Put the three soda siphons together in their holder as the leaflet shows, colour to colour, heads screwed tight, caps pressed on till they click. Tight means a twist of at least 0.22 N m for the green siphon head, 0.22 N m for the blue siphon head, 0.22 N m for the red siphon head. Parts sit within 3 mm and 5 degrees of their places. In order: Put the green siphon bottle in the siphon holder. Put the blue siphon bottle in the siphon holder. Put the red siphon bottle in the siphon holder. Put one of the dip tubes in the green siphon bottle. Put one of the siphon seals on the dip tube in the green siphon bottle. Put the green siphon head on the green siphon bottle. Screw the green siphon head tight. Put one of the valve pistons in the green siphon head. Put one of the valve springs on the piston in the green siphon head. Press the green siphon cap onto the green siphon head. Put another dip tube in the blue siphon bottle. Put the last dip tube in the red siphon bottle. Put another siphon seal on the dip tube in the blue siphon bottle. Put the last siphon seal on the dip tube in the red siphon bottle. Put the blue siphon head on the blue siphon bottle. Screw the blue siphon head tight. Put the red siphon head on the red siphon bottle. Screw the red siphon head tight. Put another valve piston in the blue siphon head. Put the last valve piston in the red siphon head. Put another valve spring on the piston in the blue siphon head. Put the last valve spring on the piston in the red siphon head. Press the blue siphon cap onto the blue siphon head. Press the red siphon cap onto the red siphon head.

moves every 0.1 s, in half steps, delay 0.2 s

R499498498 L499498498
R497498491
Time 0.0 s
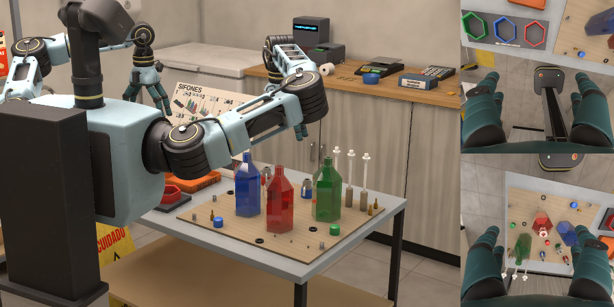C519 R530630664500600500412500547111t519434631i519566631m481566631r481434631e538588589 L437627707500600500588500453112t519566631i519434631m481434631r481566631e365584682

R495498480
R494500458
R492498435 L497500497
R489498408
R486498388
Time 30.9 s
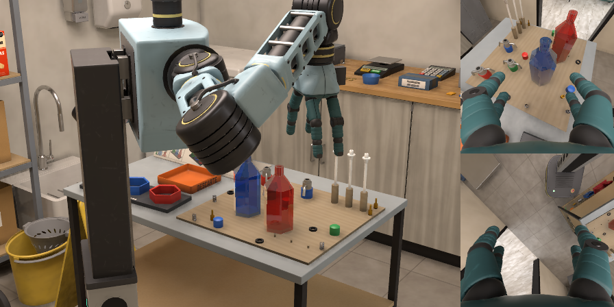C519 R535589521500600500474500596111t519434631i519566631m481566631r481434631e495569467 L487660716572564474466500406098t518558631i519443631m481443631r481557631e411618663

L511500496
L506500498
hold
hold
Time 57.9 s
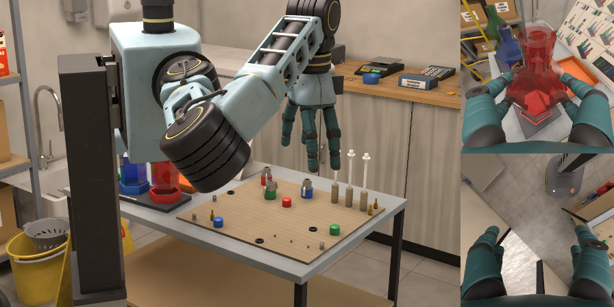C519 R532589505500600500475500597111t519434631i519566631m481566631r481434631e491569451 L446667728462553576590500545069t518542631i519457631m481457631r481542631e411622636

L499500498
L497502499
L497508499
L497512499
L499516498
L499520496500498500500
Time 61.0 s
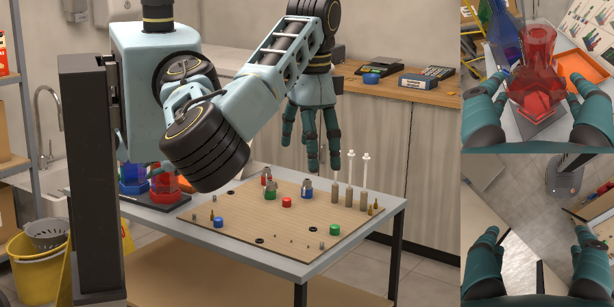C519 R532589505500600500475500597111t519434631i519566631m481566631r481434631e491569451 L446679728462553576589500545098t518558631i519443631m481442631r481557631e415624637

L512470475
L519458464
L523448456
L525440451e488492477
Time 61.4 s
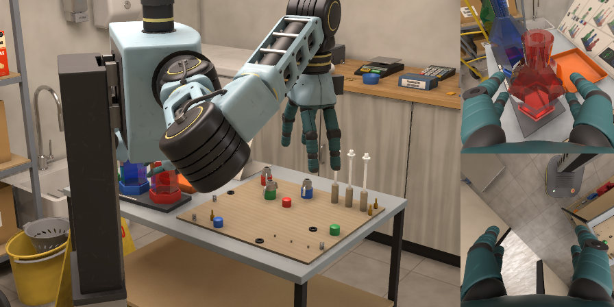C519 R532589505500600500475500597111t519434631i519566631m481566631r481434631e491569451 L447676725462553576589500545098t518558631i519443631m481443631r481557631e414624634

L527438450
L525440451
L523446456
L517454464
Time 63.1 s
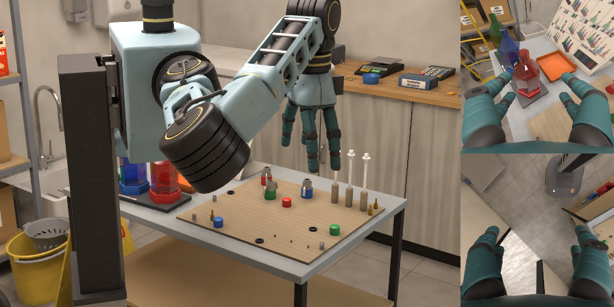C519 R532589505500600500475500597111t519434631i519566631m481566631r481434631e491569451 L466656711470552580593500536068t518541631i519457631m481458631r481543632e415625632

L627480513503538501500t500488500i500511500m500512500r500489500e548524551
L627482513503538501500t500488500i500512500m500512500r500488500e551522550
L627484513502538499500t500494500i500512500m500512500r500488500e553520549
L630486514502538499500t500494500i500506500m500506500r500494500e556516550
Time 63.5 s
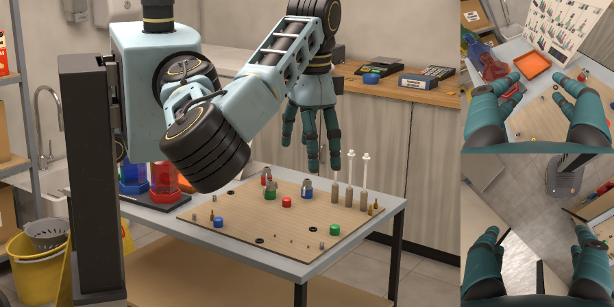C519 R532589505500600500475500597111t519434631i519566631m481566631r481434631e491569451 L487653712486551585599501516041t518527632i519469632m481471631r481530632e423629640

L630488514502538499500i500506500m500505500r500494500
L630488514501540497500t500491498i500510497m500510497r500489497
L629490512501540497500t500499500i500503500m500502500r500497500
L629492512501540497500t500501500
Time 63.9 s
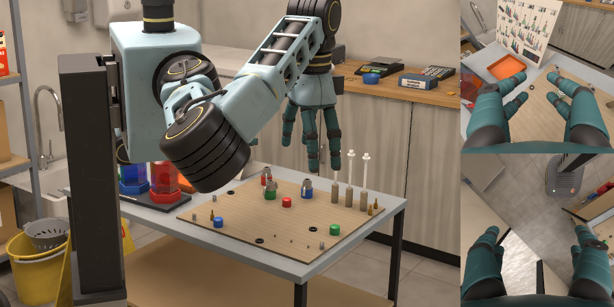C519 R532589505500600500475500597111t519434631i519566631m481566631r481434631e491569451 L509651714504550587600501495025t518520631i519479631m481479631r481521631e434632648

L627494513501540497500r500503501e563500546
L627494513501540497500r500502500e563496546
L627496513501540497500i500499500e562494544
L627498513501540497500m500499500e567490540
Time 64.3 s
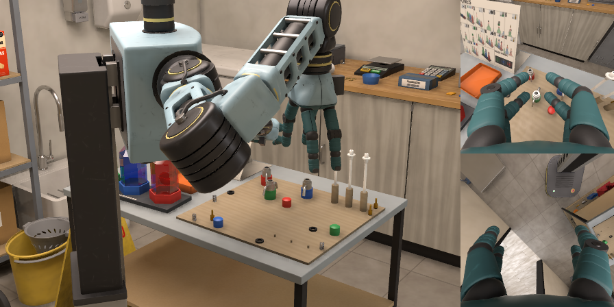C519 R532589505500600500475500597111t519434631i519566631m481566631r481434631e491569451 L531650716523549584596501474025t518521631i519480631m481480631r481521631e445632655

L627500511501540497500e568488538
L629500510501540497500e569484535
L625502511501538497500e571480533
L616502510499536498500
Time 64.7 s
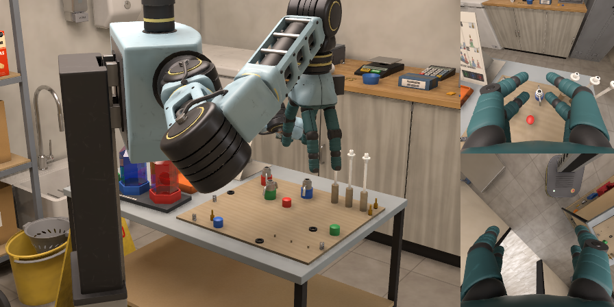C519 R532589505500600500475500597111t519434631i519566631m481566631r481434631e491569451 L554650718540548578589501454026t518521631i519479631m481479631r481521631e456631661

L601504509499532498500
L575502508499526498500
L551502506499518498500
L527500503
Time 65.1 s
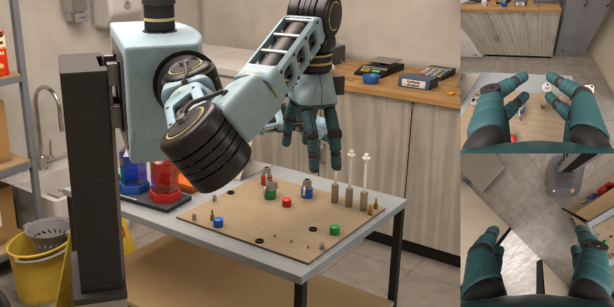C519 R532589505500600500475500597111t519434631i519566631m481566631r481434631e491569451 L572650719553547570579501439026t518521631i519479631m481479631r481521631e467627665

L513500500499506498500
hold
hold
hold
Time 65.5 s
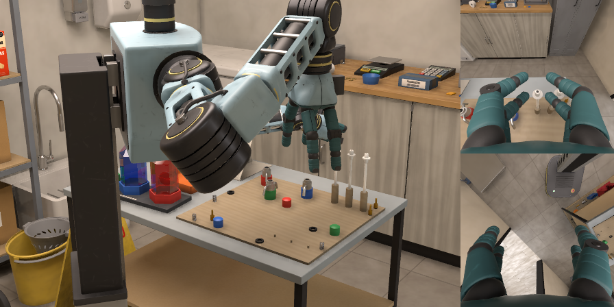C519 R532589505500600500475500597111t519434631i519566631m481566631r481434631e491569451 L576651719557547567576501435026t518521631i519479631m481479631r481521631e470626666

hold
L501504504
L502508506
L505516509
L508522512
L511526513499500498500
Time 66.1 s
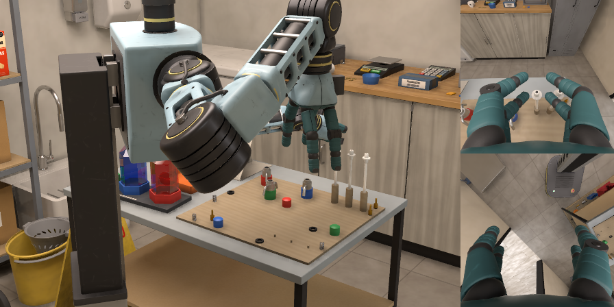C519 R532589505500600500475500597111t519434631i519566631m481566631r481434631e491569451 L576651720557547567576500435026t518521631i519479631m481479631r481521631e470626665

L511526513
L508522512
L506518511
L503512508
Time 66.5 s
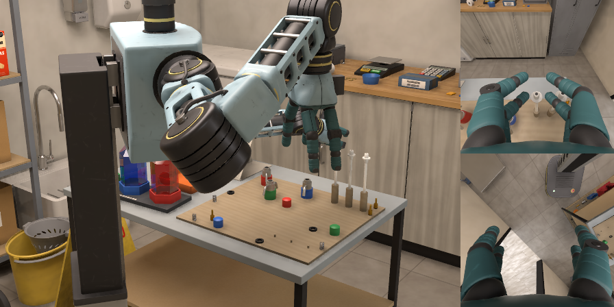C519 R532589505500600500475500597111t519434631i519566631m481566631r481434631e491569451 L579656722557547567576500435026t518521631i519479631m481479631r481521631e473625665

L502508506
hold
hold
hold
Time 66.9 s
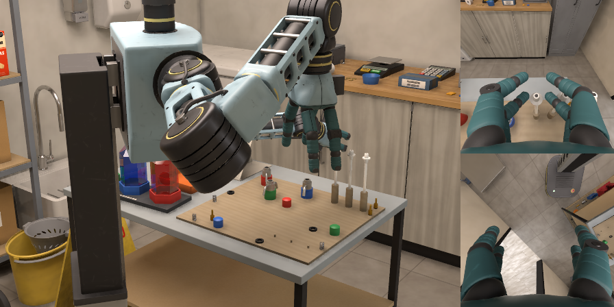C519 R532589505500600500475500597111t519434631i519566631m481566631r481434631e491569451 L579658723558547567576500435026t518521631i519479631m481479631r481521631e474625665

hold
hold
hold
L496498499
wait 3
Lt500495500i500506500m500506500r500495500
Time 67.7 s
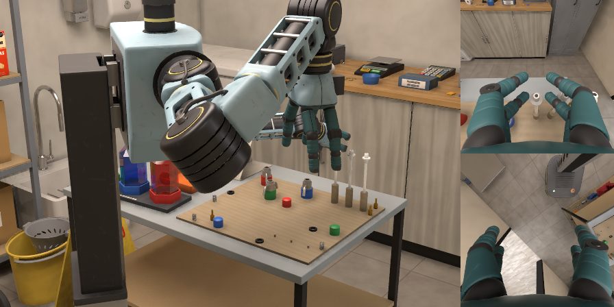C519 R532589505500600500475500597111t519434631i519566631m481566631r481434631e491569451 L579658723558547567576500435026t518521631i519479631m481479631r481521631e474625665

hold
Lt500495500i500506500m500506500r500495500
Lt500495500i500506500m500506500r500495500
Lt500495500i500506500m500506500r500495500
Lt500495500i500506500m500506500r500495500
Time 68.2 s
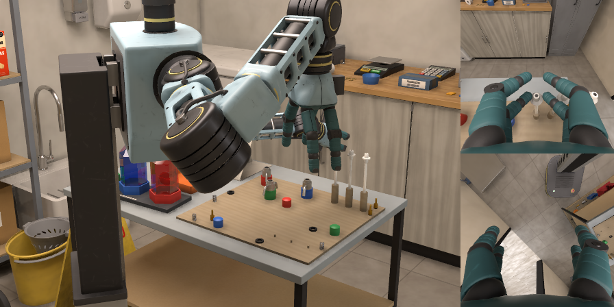C519 R532589505500600500475500597111t519434631i519566631m481566631r481434631e491569451 L579658723558547567576500435014t518515631i519485631m481485631r481516631e474625665

Lt500495500i500506500m500506500r500495500
Lt500495500i500506500m500501500r500500499
Lt500495500i500505500m500500499
Lt500497499i500505498m500508497r500493498
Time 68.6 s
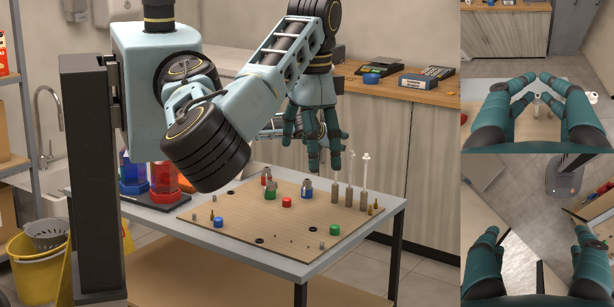C519 R532589505500600500475500597111t519434631i519566631m481566631r481434631e491569451 L579658723558547567576500435000t518509631i519492631m481488632r481514632e474625665

Lt500488493i500519489m500523488r500477490
L498492501t500485490i500524484m500529484r500472486
L498482501t500492495i500514492m500518491r500482492
L496464501t500500499i500503498m500508497r500492497
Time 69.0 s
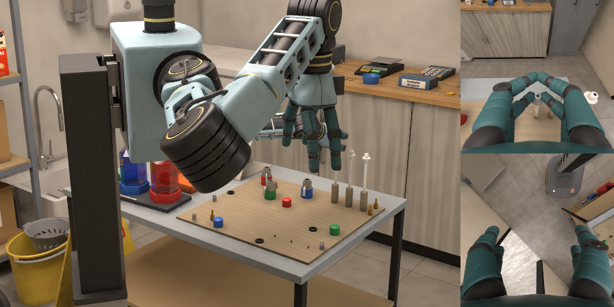C519 R532589505500600500475500597111t519434631i519566631m481566631r481434631e491569451 L579658723558547567576500435000t518506630i519495630m481490631r481512631e474625665

L497448499t500501500i500500499m500507498r500494498
L496434499
L498422501
L492418503i500502499e503498503
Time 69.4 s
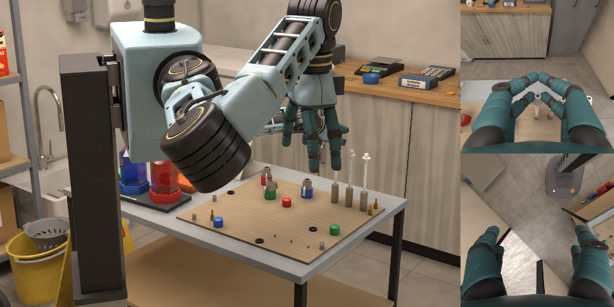C519 R532589505500600500475500597111t519434631i519566631m481566631r481434631e491569451 L579652723558547567576500435000t518508630i519494630m481489632r481513631e474625666

L483420506500496500500e504506488
L462430507500492500500t500488494i500518490m500524487r500476488e495512485
L441438512500486500500t500492497i500512494m500518492r500483493e486518477
L413450518500478500500t500500501i500501499m500507497r500493497e474522473
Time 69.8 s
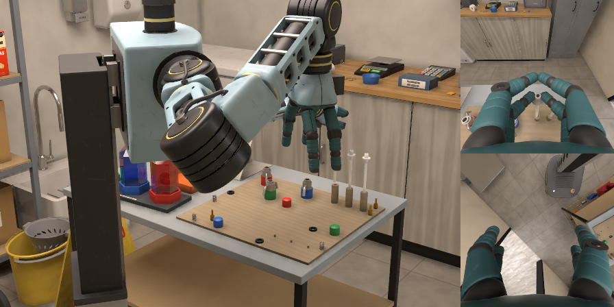C519 R532589505500600500475500597111t519434631i519566631m481566631r481434631e491569451 L578639723557547567577500436000t518508630i519494630m481490632r481513632e473624667

L392460525500472500500t500501501r500493498e461524473
L378468528500468500500
L371470530502466499500
L368472529500464500500t500499499
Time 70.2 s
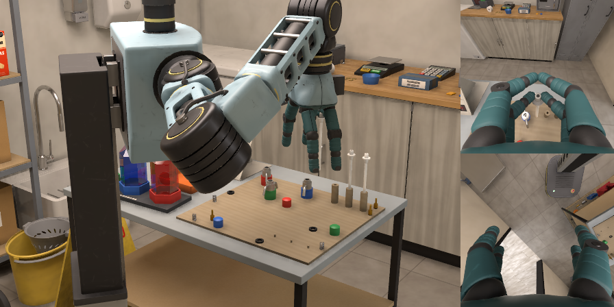C519 R532589505500600500475500597111t519434631i519566631m481566631r481434631e491569451 L561630727548547574584499446000t518508630i519494630m481490632r481513632e467629662

L368472529501464502500t500488493i500518490m500524487r500476488
L368474529501464502500t500478485i500532476m500538472r500461473
L368474529501466502500t500483490i500526483m500533479r500467480
L368476529501466502500t500490495i500517490m500524487r500476487
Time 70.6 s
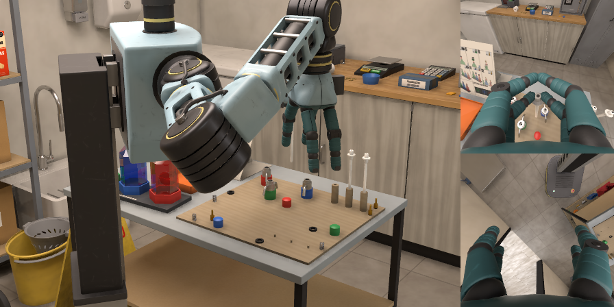C519 R532589505500600500475500597111t519434631i519566631m481566631r481434631e491569451 L540625732533547582593499463000t518506629i519496629m481491631r481512631e458631660

L368476529500464500500t500497499i500507496m500515493r500485493
L368476529500464500500t500503502i500498501m500506498r500494498e457500492
L368476529500464500500t500503501
L366476530501464502500
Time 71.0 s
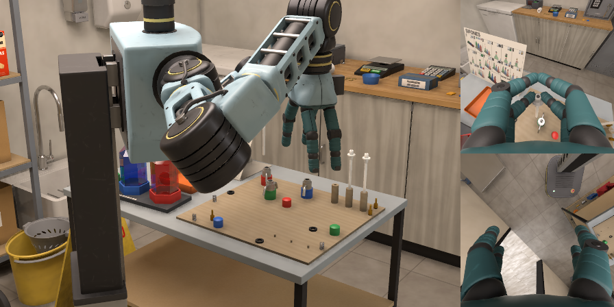C519 R532589505500600500475500597111t519434631i519566631m481566631r481434631e491569451 L518621737517547586598499481000t518507629i519495629m481490632r481513632e450632658

L367478532501464502500t500496497i500507496m500515493r500485494e484508474
L366478530501464502500t500483490i500524483m500531480r500468481e493510473
L366480530501464502500t500474482i500536468m500543464r500456465
L366480530501464502500t500480487i500529476m500538471r500461472
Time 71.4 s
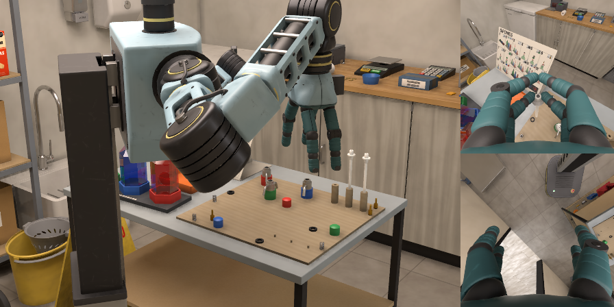C519 R532589505500600500475500597111t519434631i519566631m481566631r481434631e491568451 L496617743500547588600499500000t518507628i519496628m481491631r481513631e445632655

L366480530501466502500t500486492i500521485m500531480r500468481
L366480530500466500500t500493496i500512492m500523487r500477488e504504492
L366480530502466499500t500499500i500503498m500514494r500486494e509504495
L368482529500464500500t500505502i500495502m500506498r500494498
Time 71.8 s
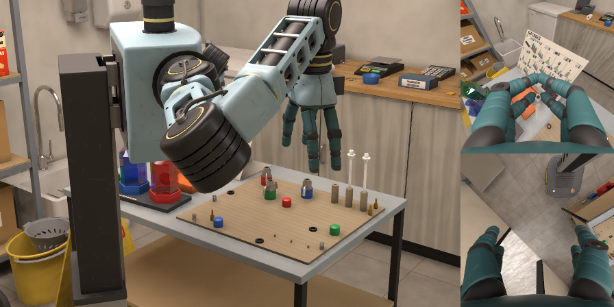C519 R532589505500600500475500597111t519434631i519566631m481566631r481434631e491569451 L477615747486548587599500517000t518506628i519497627m481491631r481512631e443633654

L368482529501464502500i500495502m500506498
L366482530501464502500e514496516
L366484530501464502500t500490495i500515491m500523487r500476488e515494520
L366484528501464502500t500477487i500531477m500538473r500462474
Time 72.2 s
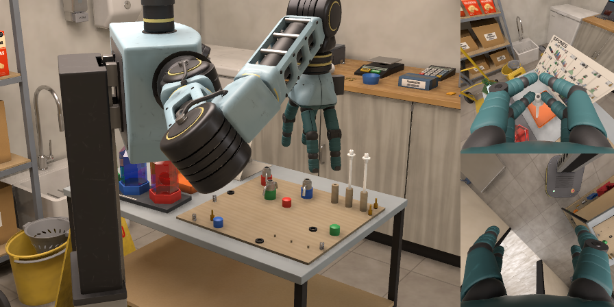C519 R532589505500600500475500597111t519434631i519566631m481566631r481434631e491569451 L453611753467548582593500537003t518511629i519492629m481490632r481513632e444633655

L368484527501466502500t500474482i500536468m500544462r500456464
L366482530501466502500t500481488i500527478m500538471r500461472e512486540
L366484530500466500500t500487492i500519486m500531479r500468480e514482546
L366484530500466500500t500493497i500511493m500523487r500476488e505476549
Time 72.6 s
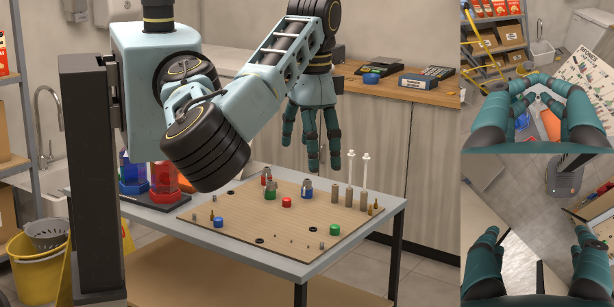C519 R532589505500600500475500597111t519434631i519566631m481566631r481434631e491569451 L430608758452547574584500554000t518506627i519497626m481492631r481511631e445631660

L368484529501466502500t500499500i500502499m500515493r500485494e486470551
L368484529503464501500t500506503i500494503m500506498r500494498e476466553
L370486528503466501500i500494503m500506498r500494498
L380488525503468501500
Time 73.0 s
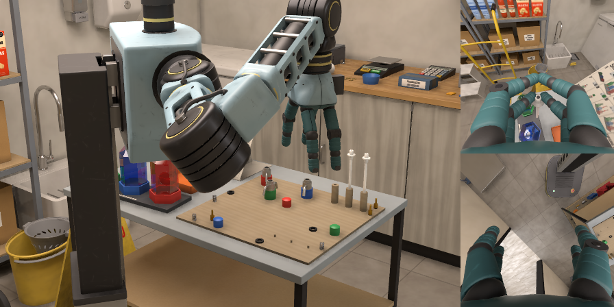C519 R532589505500600500475500597111t519434631i519566631m481566631r481434631e491569451 L411606763441548565574500567000t518508628i519496627m481491631r481512631e446628666

L395492522501474502500t500489494i500514491m500523487r500477488
L421496517501480502500t500476486i500531477m500538473r500462474
L446498510500486500500t500472481i500536468m500544462r500456463
L470500506t500481488i500527480m500538471r500461472
